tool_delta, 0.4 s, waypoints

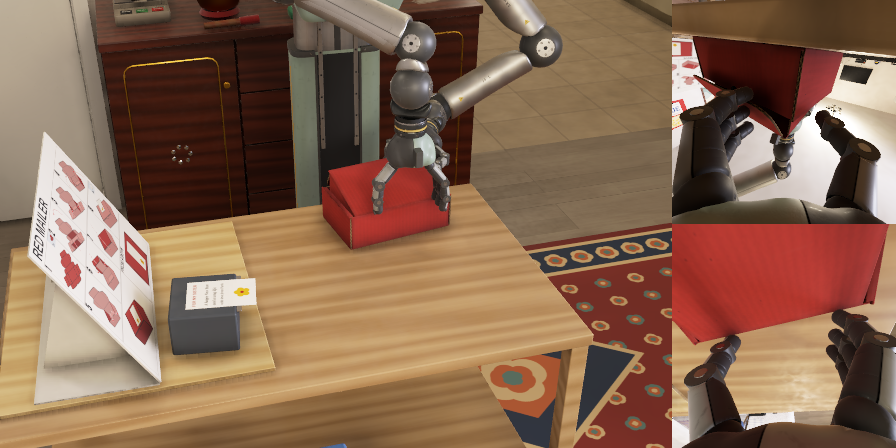R 121 848 1506, 0 100 -2, 97 0 23, 104, tips 0 -62 145, 23 61 146, 0 60 147, -23 60 147. L 142 863 1686, -24 3 -97, 97 2 -24, 77, tips 0 47 145, 23 -43 147, 0 -48 146, -23 -45 146. Base. Camera 934, -1 51 86, 100 2 0

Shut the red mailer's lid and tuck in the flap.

R502500502499501499499t500501500i500500499m500500500r500500500 L471511514499497502484t500500500i500501499m500506501r500500500 B500500500
